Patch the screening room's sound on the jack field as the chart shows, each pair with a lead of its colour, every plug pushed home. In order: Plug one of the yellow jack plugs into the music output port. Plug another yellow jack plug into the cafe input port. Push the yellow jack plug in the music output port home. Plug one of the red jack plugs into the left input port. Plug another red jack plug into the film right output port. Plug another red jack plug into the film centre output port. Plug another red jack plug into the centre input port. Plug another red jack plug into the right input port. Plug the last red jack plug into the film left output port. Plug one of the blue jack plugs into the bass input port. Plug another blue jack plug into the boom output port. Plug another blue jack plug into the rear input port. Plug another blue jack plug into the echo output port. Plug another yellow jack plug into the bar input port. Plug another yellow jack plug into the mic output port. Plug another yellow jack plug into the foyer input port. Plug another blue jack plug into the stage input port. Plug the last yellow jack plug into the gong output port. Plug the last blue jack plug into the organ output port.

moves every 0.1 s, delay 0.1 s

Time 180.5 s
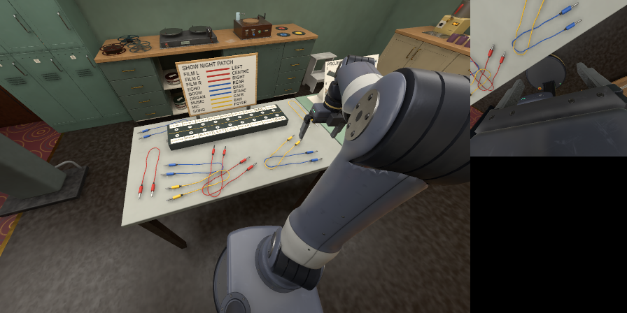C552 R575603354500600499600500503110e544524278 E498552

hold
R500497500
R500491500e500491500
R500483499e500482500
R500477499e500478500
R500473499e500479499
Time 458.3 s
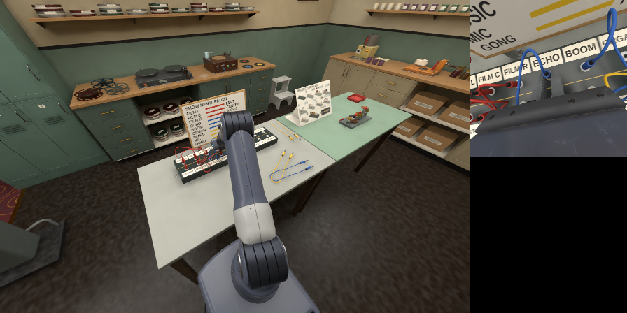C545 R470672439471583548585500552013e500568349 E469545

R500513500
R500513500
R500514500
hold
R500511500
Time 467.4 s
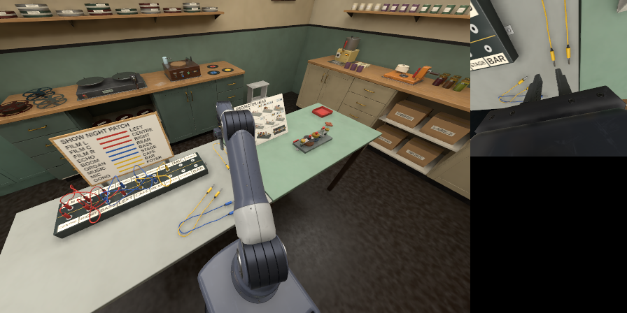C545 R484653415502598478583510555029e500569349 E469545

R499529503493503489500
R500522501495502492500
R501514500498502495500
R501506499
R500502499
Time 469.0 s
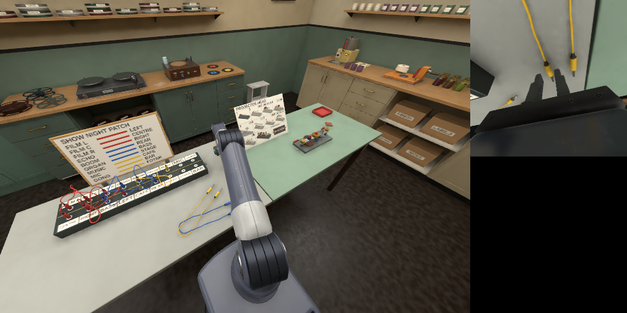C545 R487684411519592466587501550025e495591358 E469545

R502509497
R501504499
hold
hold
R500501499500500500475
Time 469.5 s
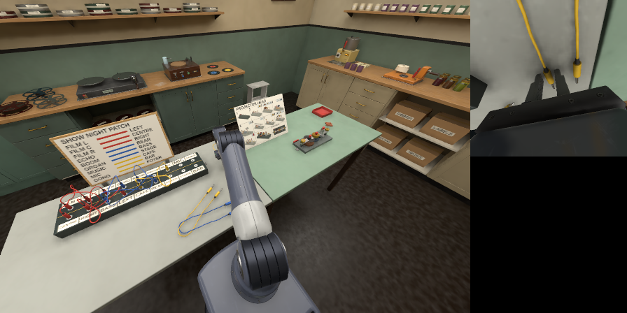C545 R487688410519592466587501550025e495592358 E469545

hold
R500501499
hold
hold
hold
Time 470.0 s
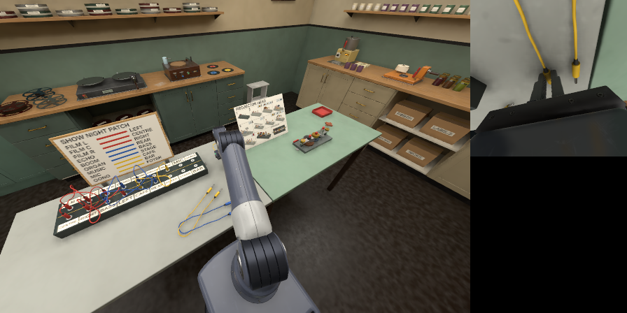C545 R488688410519592467587500550012e495592358 E469545

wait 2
R499495499
R498487500500500501500
R497477501500499505500
R496471500500497510500
R493470499500494519500
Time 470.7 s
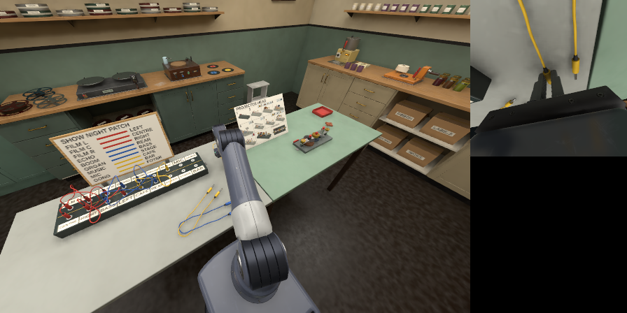C545 R486681411515593467586505551012e496586356 E469545

R488473498501491527500
R484476497503490531500
R480477497506490533500
R477478496509491533500
R474477496512492534500
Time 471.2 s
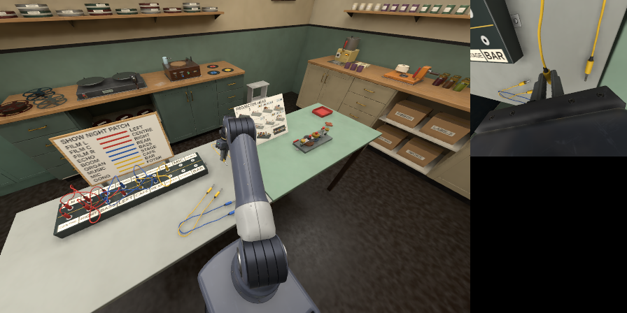C545 R478668410470591471563541566012e506572352 E469545

R471478495514493533500
R468479495517495532500
R464480494520497530500
R462481494522500529500
R461484495524504525500
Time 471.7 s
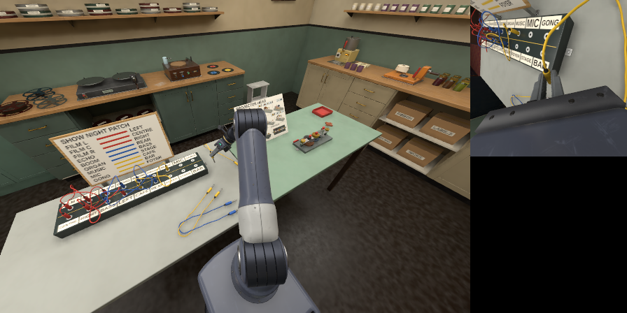C545 R460656408425565492529544585012e510563347 E469545

R462488495526507520500
R464493495526509513500
R469501496524511506500
R477512496519510501500
R485521496513507499500
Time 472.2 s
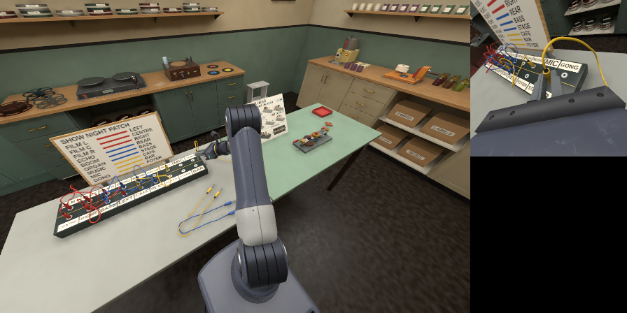C545 R441653406413540528534510593012e501560343 E469545

R491523497507503499500
R496519498
R499510498
R501503499
R501500499
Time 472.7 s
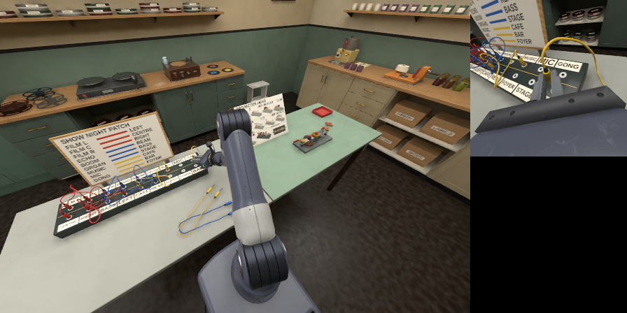C545 R438663405415538535538501592012e498565346 E469545

hold
hold
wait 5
R501501499
R501504499
R501505499
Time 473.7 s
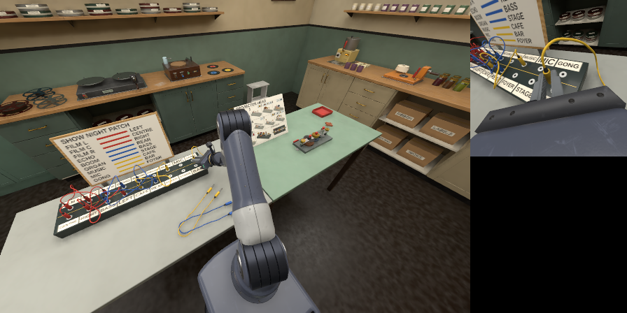C545 R438664405415538535538501592012e498566347 E469545

R501505499
R501505499
R500506499
R500505499
R500505499
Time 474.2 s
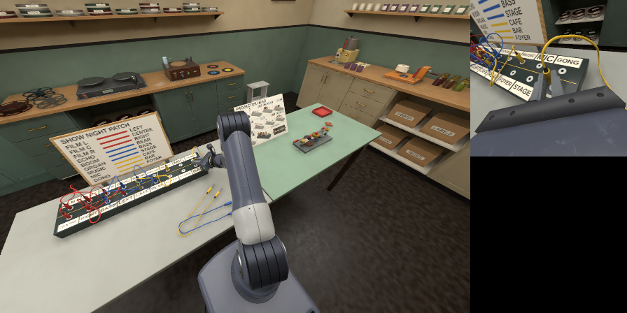C545 R438667405415538535538501592012e498568348 E469545

R500506499
R500507499500500499500
R500509500
R500508500
R500508500
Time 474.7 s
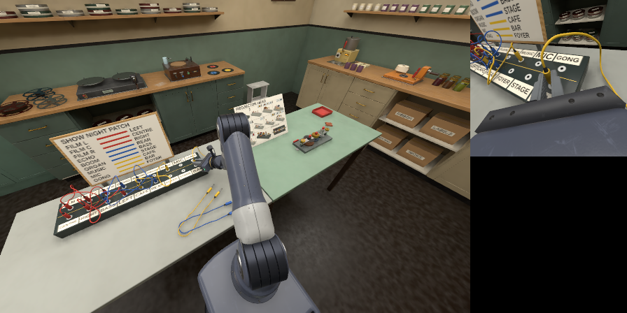C545 R438669405414537535538501592012e497570350 E469545

R499510500
R499511500
R499513500
R499512500
R499510500
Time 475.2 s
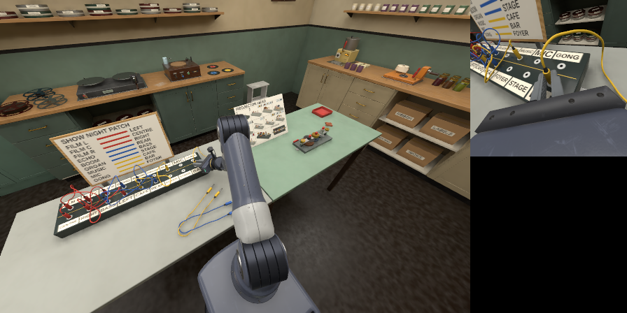C545 R438672405414537535538501592012e497573351 E469545

R499510500
R499512500
R499510500
R499507500
R499505500
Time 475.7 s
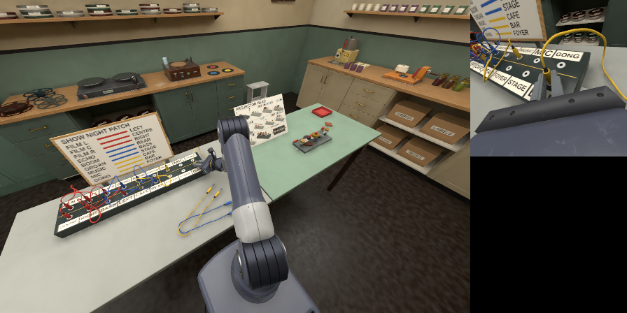C545 R438672405414536535538501593012e497573352 E469545

R499502500
R499500500
R499498500
hold
hold
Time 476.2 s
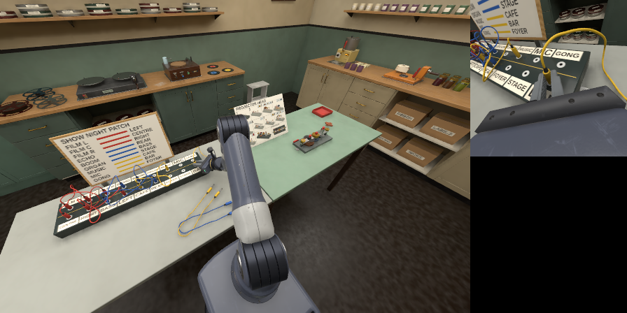C545 R439672405415539535538501592012e497572350 E469545

R500499499
hold
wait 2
R500499499500500500514
hold
hold
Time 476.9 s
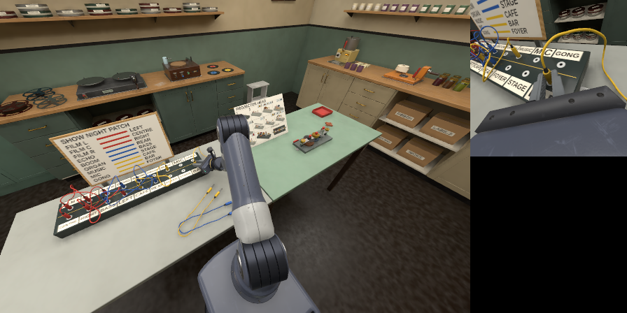C545 R438672404415539535538501592019e497572350 E469545

hold
R502499499
R506495498
R512489496
R522481491
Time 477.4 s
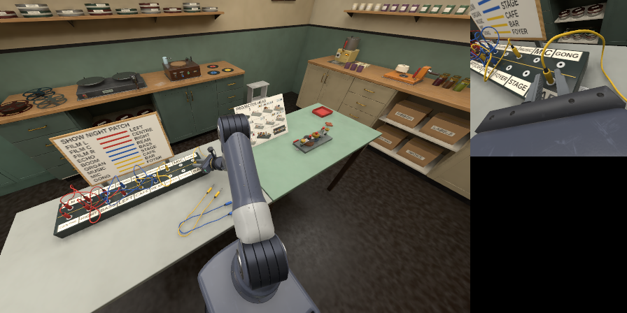C545 R441670404415539535538501592026e499569349 E469545

R532474487
R539469484
R541467482499499500503
R539467480497496501500
R535469481493491500500
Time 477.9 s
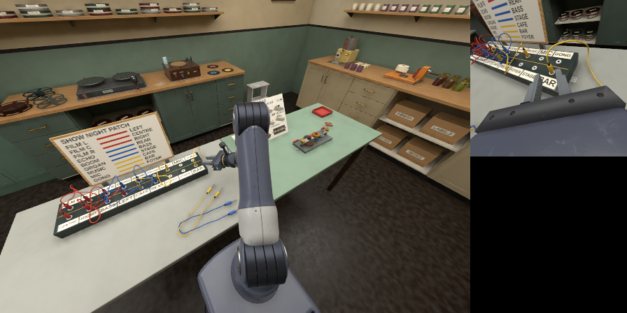C545 R460654395414539533537503593029e513554340 E469545

R530475484488484496500
R528484488484479491500
R528494496482479484500
R528501504482481477500
R525506511485485472500
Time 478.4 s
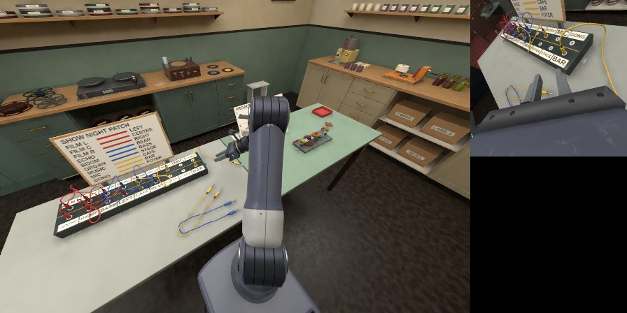C545 R476647391421561490508526596029e519551337 E469545

R523510516487488468500
R521513521489491465500
R518516524491495464500
R516518527494499462500
R513519528497502462500
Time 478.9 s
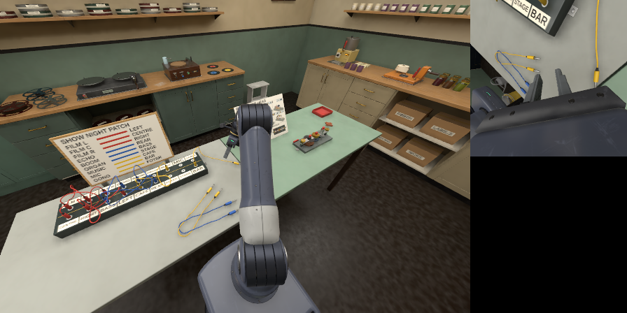C545 R487654403474591467517538591029e509563347 E469545

R510520528501504463500
R507521529504506463500
R504521527507507465500
R501519524508507469500
R500515517508506478500
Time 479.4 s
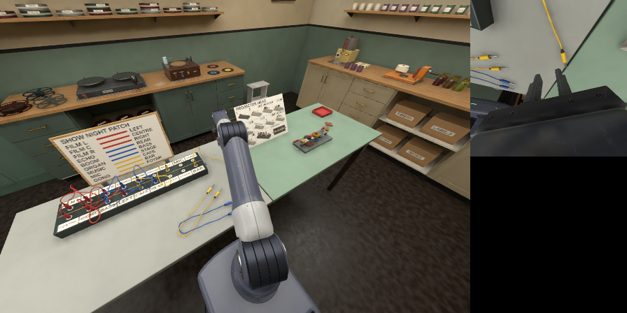C545 R491665418531591472544512589029e494585356 E469545

R499511510506504486500
R500505504
R500502501501500498500
hold
hold
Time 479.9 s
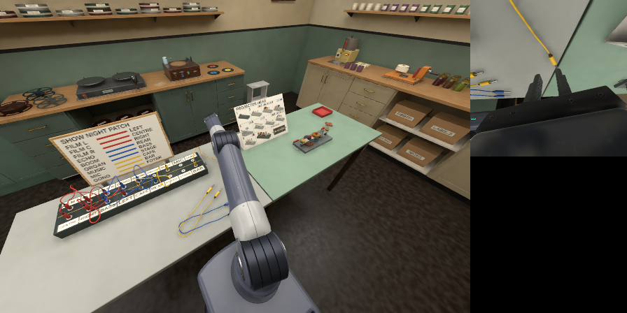C545 R491668421542588476548501588029e490592357 E469545

hold
R505505498500497498500
R510512497499493496500
R515519497497489494500
R518524497497488493500
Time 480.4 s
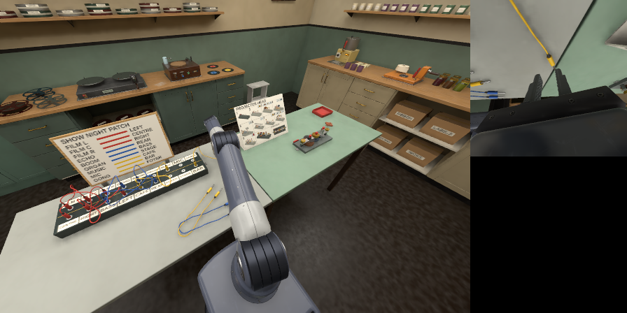C545 R495673420549585478539501592029e490593357 E469545

R518527496498490494500
R516526496499493496500
R511523497499496498500
R506518498
R503510498
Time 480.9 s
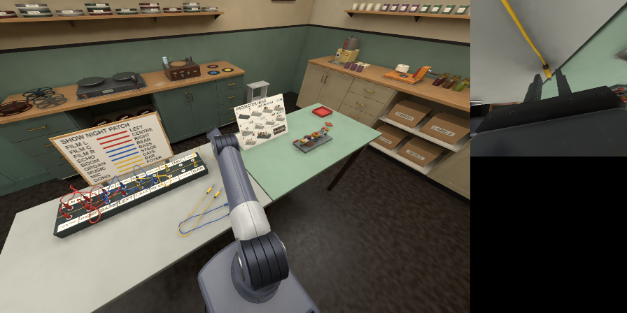C545 R502686418556581482529501596029e490597358 E469545

R501504499
hold
hold
R500501499500500500471
hold
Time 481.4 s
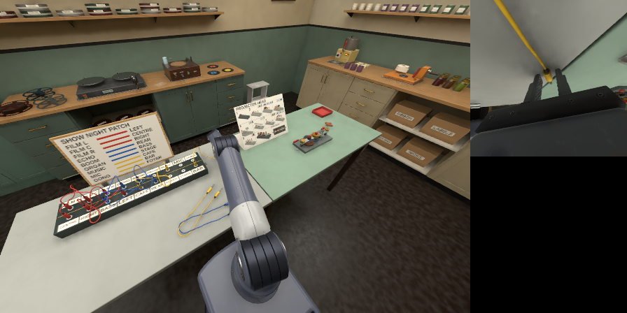C545 R502687419557580482529501596024e490598358 E469545

hold
hold
hold
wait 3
R499494499
R498485499500501500500
